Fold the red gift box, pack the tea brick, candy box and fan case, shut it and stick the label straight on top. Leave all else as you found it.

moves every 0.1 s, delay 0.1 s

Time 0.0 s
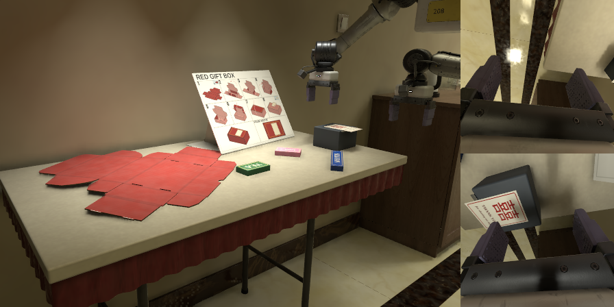C515 R587544600500600500438500579094e608503678 L640551536500600500438500579094e709511493

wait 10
R501500499500499500500 L502501499500499500480
R506499495500493500500 L511504493500492500500
R511499490500486500500 L521507487500485500500
R514499487500483500500 L528509483500482500500
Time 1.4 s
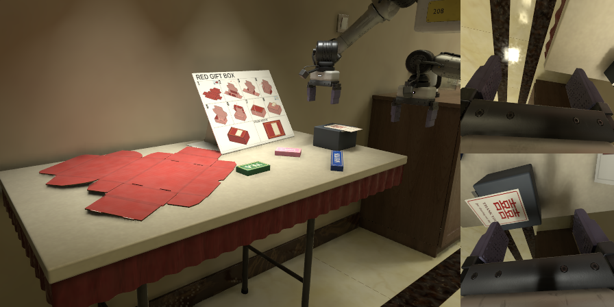C515 R588544598500600500433500574094e608503678 L643552535500600500432500574094e711511492

R514499487500482500500 L528510483500482500500
R514498487500482500500 L527509483500482500500
R514499488500482500500 L526509484500482500500
R514499487500482500500 L527510483500481500500
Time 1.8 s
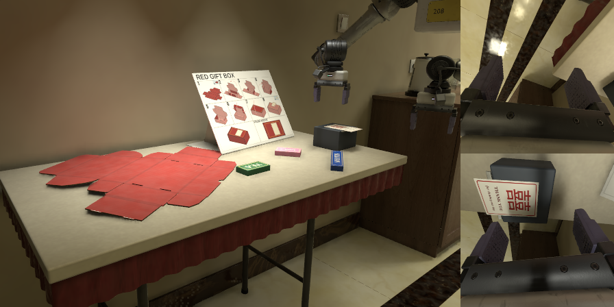C515 R595543592500600500414500551094e606504673 L656556526500600500414500550080e729514489

R514499488500482500500 L527510483500481500500
R513498487500483500500 L527509483500482500500e532497495
R513498487500483500500 L526509483500482500500e531495495
R513498487500482500500 L527509483500482500500e531495497
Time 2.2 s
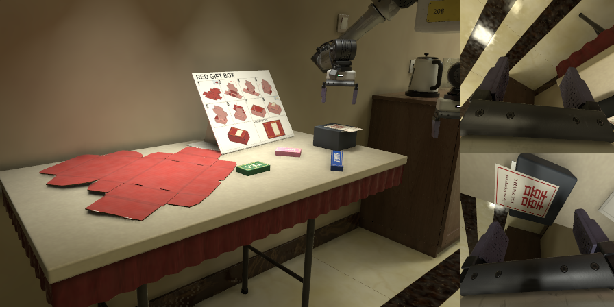C515 R600543588499600500405499531094e605505669 L666560520500600500404500528074e740513488

R514499488500482500500 L527510484500482500500e532495498
R514499488500483499500 L527510484500481500500
R514499488500483499500 L527509483500481500500
R513498487500483500500 L527509483500482500500
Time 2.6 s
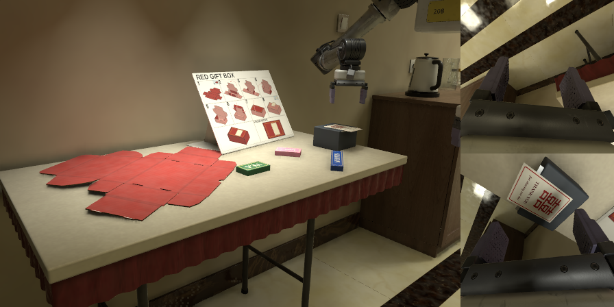C515 R606542582500600500400500502094e603506663 L679564512500600500400500497074e757510487

R513498487500482500500 L527509483500482499500
R514499487500482500500 L527509483500482499500
R514499488500483500500 L526509483500482500500
R514499488500483500500 L527510483499481500500
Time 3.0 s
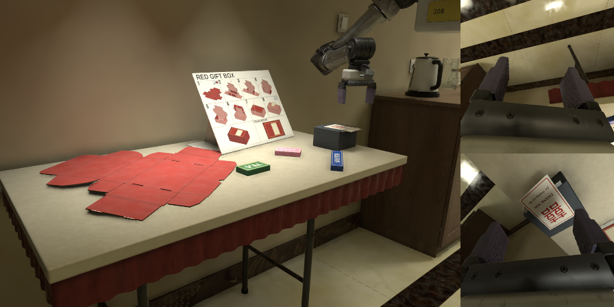C515 R612541577500600500402500479094e602506658 L689567506500600501403500474074e766507487

R512498489500484500500 L526509485499482500500
R508499493500489500500 L516505491500489500500
L505502496
R499500500
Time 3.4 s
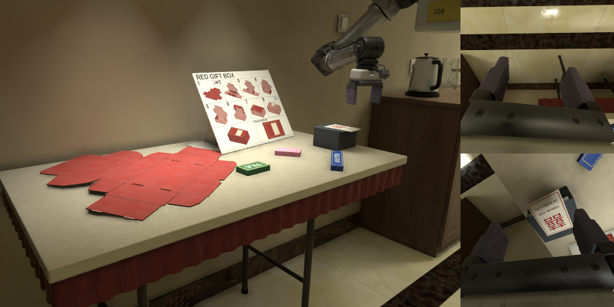C515 R616541573500600500408500460094e601507653 L698570501500600500411500455074e776503488

L499500501
hold
hold
B501500499
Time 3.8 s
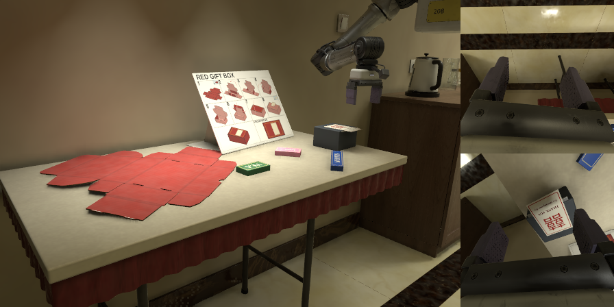C515 R616541573500600500408500460094e601507653 L698570501500600500411500455074e776503488

B503500494
B508500486
B513500477
B517500469
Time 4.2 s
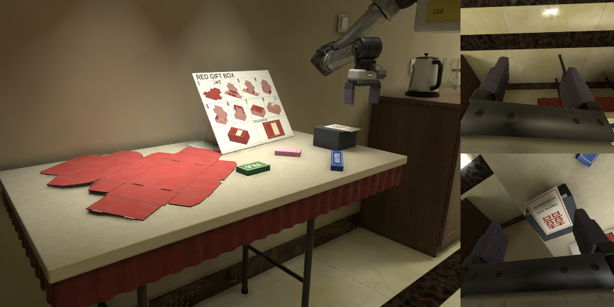C515 R613541575500600500407500464094e601507655 L692570500500600500409500458074e769503484

B521501461
B526502454
B531503447
B535504441
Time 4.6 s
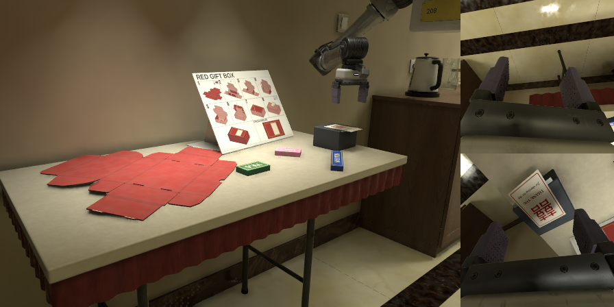C515 R604541580500600500403500474094e601507660 L674570497500600500405500469074e753503474

B539506436
B543509431
B546513426
B548516422
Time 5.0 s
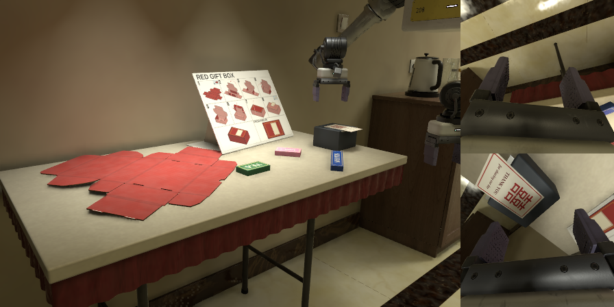C515 R589541589500600500400500494094e602507668 L642570494500600500401500488074e716503457

B549519419
B550523417
B550527416
B549530415
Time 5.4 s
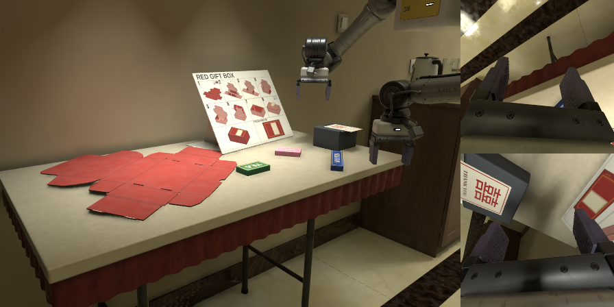C515 R574541599500600500402500521094e609507672 L600570493500600500401500515074e655503437

B547533415
B544535416
B540537418
B536538421
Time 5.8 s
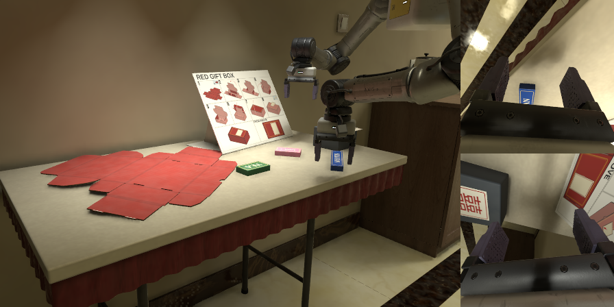C515 R567541606500600500409500542094e615507670 L568570496500600500407500536074e617503431

B532537424
B527536428
B523535432
B520533438
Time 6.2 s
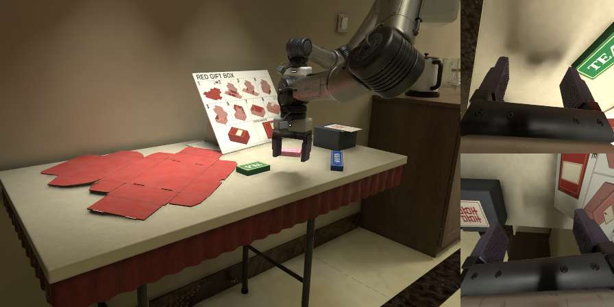C515 R564541610500600500421500561094e626507663 L541570503500600500417500556074e573503429

B516530444
B512526451
B509522458
B507518465
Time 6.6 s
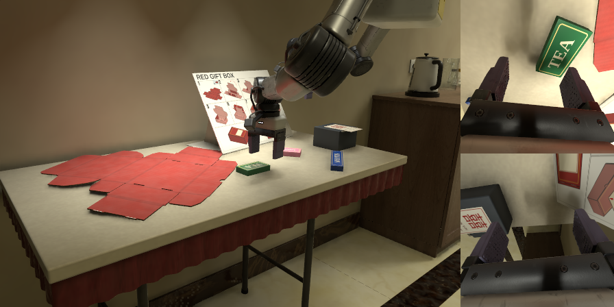C515 R566541612500600500432500574094e636507652 L525570511500600500428500569074e538503433

B505514473
B503510481
B502506489
hold
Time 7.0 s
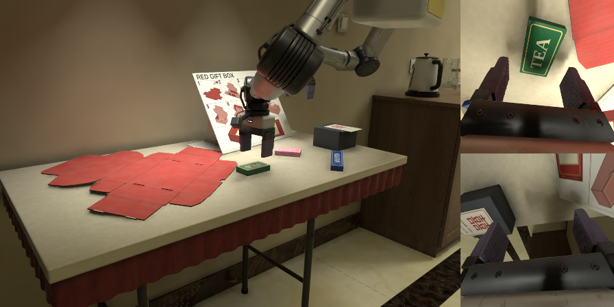C515 R567541612500600500437500578094e640507648 L520570514500600500433500574074e529503435

hold
hold
hold
hold
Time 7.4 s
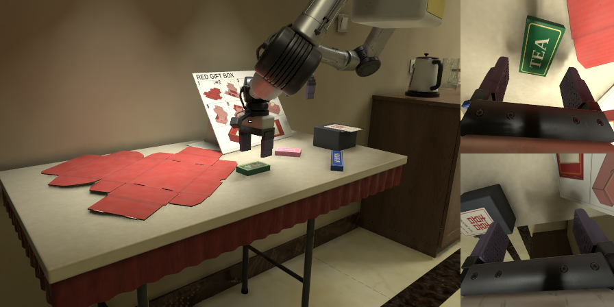C515 R567541612500600500437500578094e640507648 L520570514500600500433500574074e529503435

L498508498500502500500
L496517497500503500500
L496521496500504500500
L497520497500503500500
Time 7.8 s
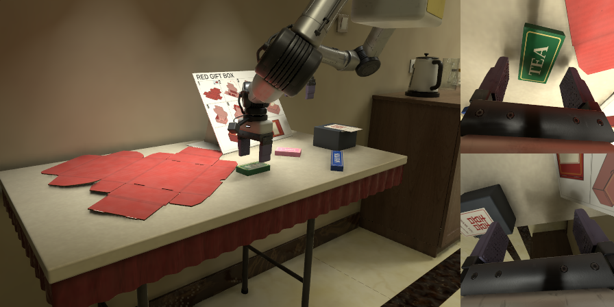C515 R567541612500600500437500578094e640507648 L519575513500600500435500576074e529504436

L498519498500502500500
L499517499
L500511499
L500504500
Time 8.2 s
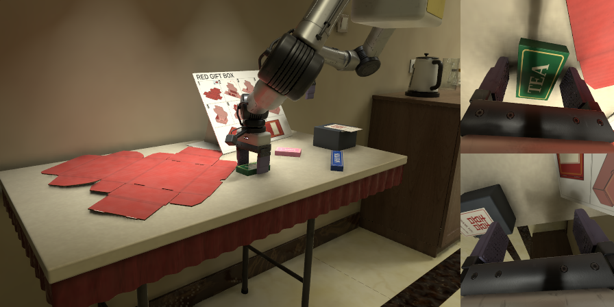C515 R567541612500600500437500578094e640507648 L518583512500600500437500577074e530506437

hold
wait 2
L500499500500500500496
hold
L500500500
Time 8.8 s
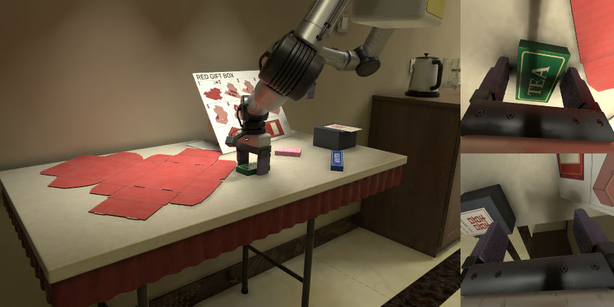C515 R567541612500600500437500578094e640507648 L518583512500600500437500577074e531506437

hold
L500500500500500500496
L500500500
L500500500500500500496
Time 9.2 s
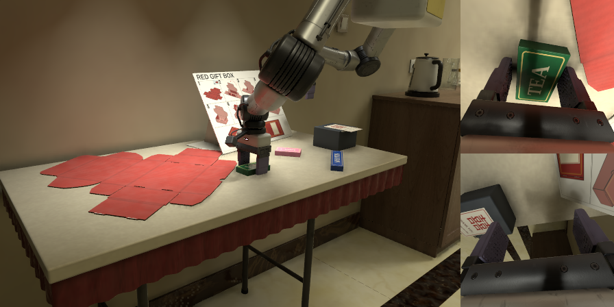C515 R567541612500600500437500578094e640507648 L518583512500600500437500577066e531506437

hold
L500500500500500500496
hold
L500500500500500500496
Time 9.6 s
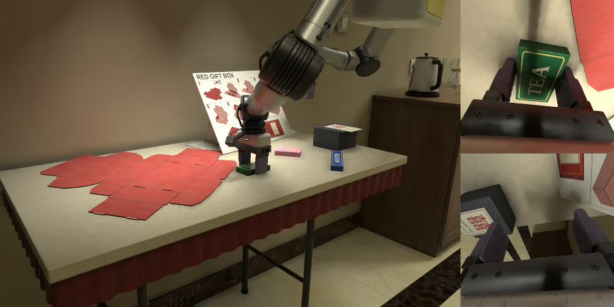C515 R567541612500600500437500578094e640507648 L518583512500600500437500577058e531506437

hold
L500500500500500500496
hold
L500500500500500500496
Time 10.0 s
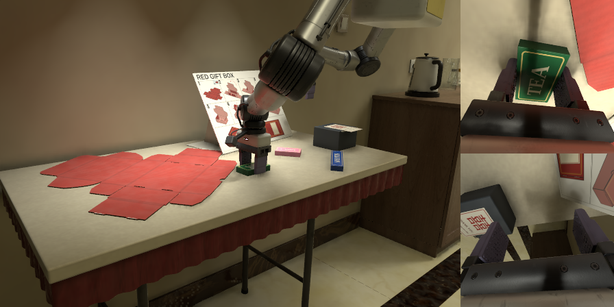C515 R567541612500600500437500578094e640507648 L518583512500600500437500577052e531506437

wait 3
L503484501500499500500
L510470504500497500500
L525474510500491500500
L542488517500485500500e518517507
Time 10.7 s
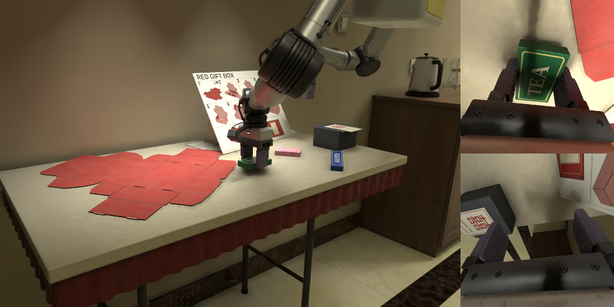C515 R567541612500600500437500578094e640507648 L520577513500600500435500576052e530505436

L553497522500482500500e527525513
L554499522500481500500e533528515
L553500521500481500500e537528517
L550501520500482500500e547528517
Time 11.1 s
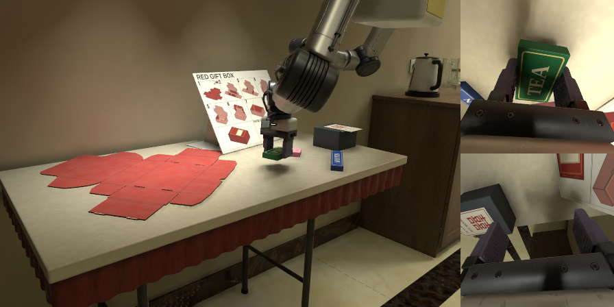C515 R567541612500600500437500578094e640507648 L540573521500600500419500558052e541514440

L541509517500485500500e555525515
L530518512500489500500e555519512
L515522505e543511508
L504520501e528506505
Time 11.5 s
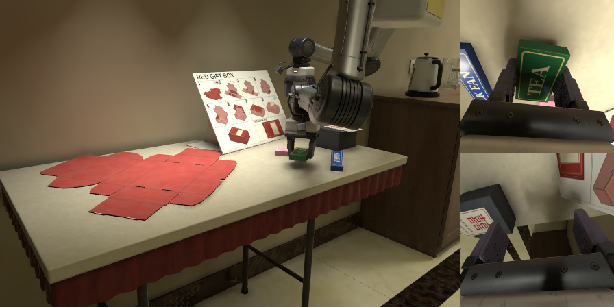C515 R568541612500600500437500578094e640507648 L557577528500600500408500539052e562525447

L499512500e514503502
hold
L500500500
hold
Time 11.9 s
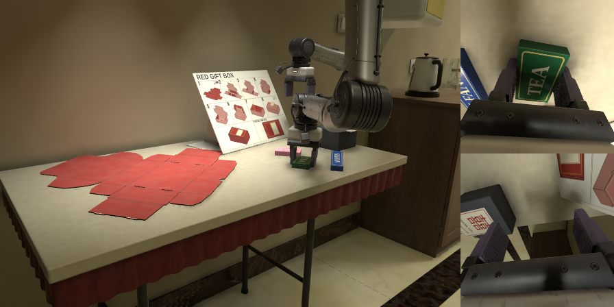C515 R567541612500600500437500578094e640507648 L558583529500600500407500538052e570526448

L500500500500499500514
hold
hold
hold
hold
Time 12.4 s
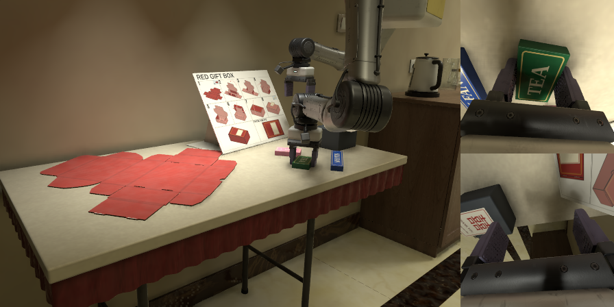C515 R567541612500600500437500578094e640507648 L558583529500600500407500537059e570526448

hold
hold
hold
L500482500500501500528
L497464500500502500500
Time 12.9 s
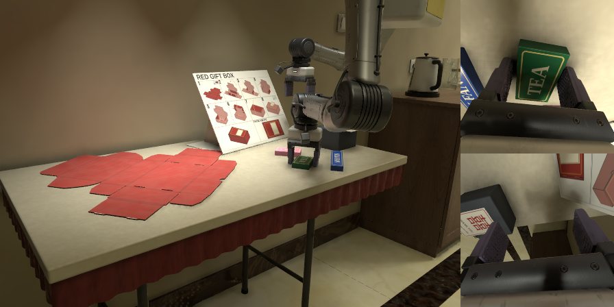C515 R567541612500600500437500578094e640507648 L558580529500600500407500538066e570526448

L484462502499506500500e481498501
L470470504499511501500e468498506
L457482506498515502500e460497508
L453492506498517502500e459495509
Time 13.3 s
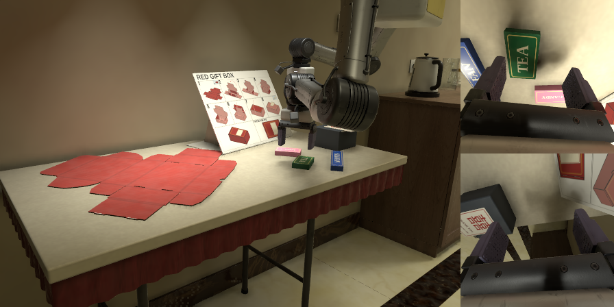C515 R567541612500600500437500578094e640507648 L550568530499600499412499548086e563525449

L451497506498518501500e459492509
L451497506498518501500e460491509
L451497506498518502500e462490509
L451497506498518502500e464488509
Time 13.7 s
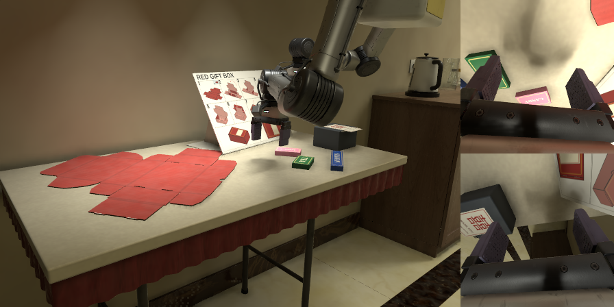C515 R567541612500600500437500578094e640507648 L529566532496600497428499569094e545522452

L451497506498518502500
L451497507498518502500
L451498506498518502500
L451497506498519502500
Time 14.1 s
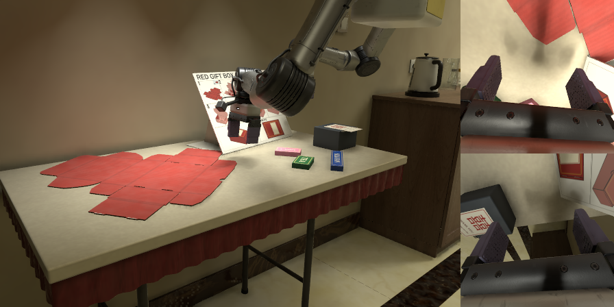C515 R567541612500600500437500578094e640507648 L508565535492600495449500586094e531517457

L451497506498519502500
L451498507498518502500
L451500507498518502500
L452502507498518502500
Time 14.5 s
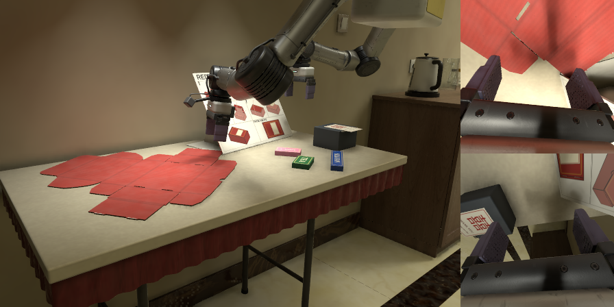C515 R567541612500600500437500578094e640507648 L487564537488599495474502596094e520512462

L452504506498518502500
L452506507498518502500
L451508507499518502500e481487521
L451509507498519502500
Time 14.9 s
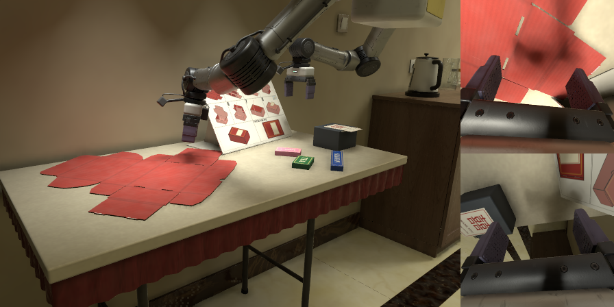C515 R567541612500600500437500578094e640507648 L467567540484599495500505600094e512507470

L451509506498519502500
L456509506498517502500
L472506504499511501500
hold
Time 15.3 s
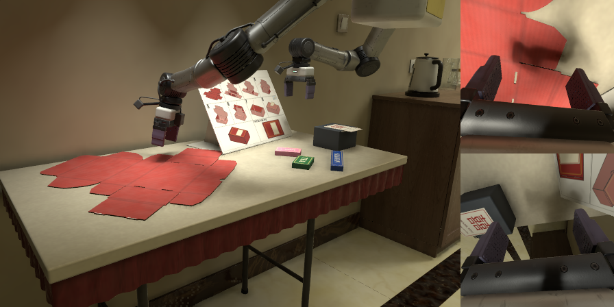C515 R567541612500600500437500578094e640507648 L447570542481598497525508596094e505502481

hold
hold
L500500500
hold
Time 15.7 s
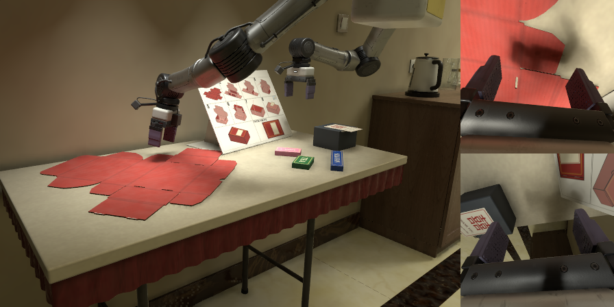C515 R567541612500600500437500578094e640507648 L446570542481598498527507596094e504501483

L500509500
L501525501500499500500
L502531501
L502525499
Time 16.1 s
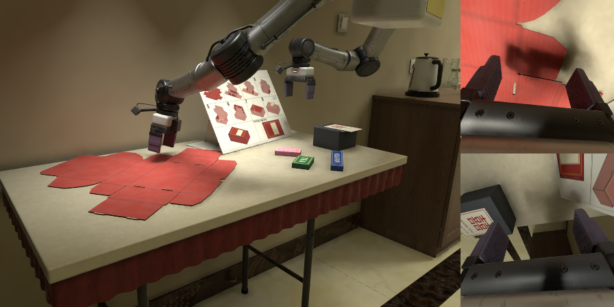C515 R567541612500600500437500578094e640507648 L446577543481598497526507596094e505503486

L501514495
L500505493
L499502489
L496502483499499500500
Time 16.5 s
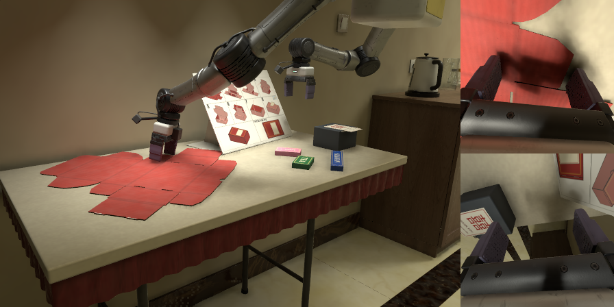C515 R567541612500600500437500578094e640507648 L446582542481598498526507596094e507504488

L494502480
L492502477498498501500
L491501477
L492502478
